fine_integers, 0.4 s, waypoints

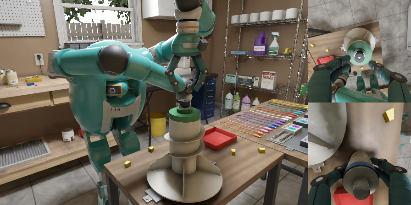R 407 135 49, -1 0 -100, -100 0 1, 48, tips 0 -32 145, 12 32 146, -12 34 146. L 556 10 328, -1 0 -100, -22 -98 1, 42, tips 0 30 145, 12 -29 146, -12 -29 146. Base. Camera 993 -393 459, -80 53 -29, 56 83 -3
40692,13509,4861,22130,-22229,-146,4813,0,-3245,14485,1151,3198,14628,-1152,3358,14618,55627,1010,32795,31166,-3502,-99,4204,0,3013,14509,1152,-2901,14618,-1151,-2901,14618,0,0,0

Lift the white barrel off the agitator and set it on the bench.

40703,13443,4758,22135,-22218,-94,5236,0,-3535,14492,1151,3465,14636,-1151,3717,14627,55252,838,28880,31166,-3498,-98,3893,0,2713,14509,1151,-2601,14618,-1152,-2601,14618,-20,25,1
